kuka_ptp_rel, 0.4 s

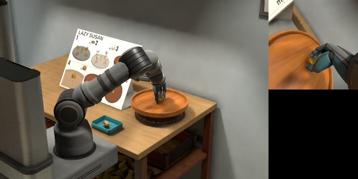R joints 51 52 64 103 102 -28 -143, 571 24 75, 0 0 -100, 97 25 0, 25, tips 13 20 104, 20 57 106, 5 58 105. Torso joints 481. Base. Camera -805 -1039 917, 68 60 -42, 65 -76 -1

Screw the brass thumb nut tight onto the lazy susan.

PTP_REL {A1 -0.45, A2 -0.56, A3 -0.65, A4 0.20, A5 -0.71, A6 0.21, A7 1.95}
GRIP(8.5)
SET_thumb({thumb_x 0.8, thumb_y 2.3, thumb_z -0.9})
SET_index({index_x -0.4, index_y -4.0, index_z -1.4})
SET_middle({middle_x -0.9, middle_y -2.5, middle_z -1.0})
